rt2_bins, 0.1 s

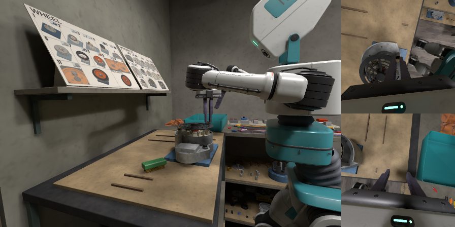R 428 -320 1064, 38 5 -93, 14 -99 0, 60. L 406 -34 1014, 0 0 -100, -88 -47 0, 12. Base. Camera 154 806 1153, 50 -86 -11, -87 -50 -3

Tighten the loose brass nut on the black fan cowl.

0 128 128 128 128 128 128 135 128 128 128 128 128 128 201 128 128 128
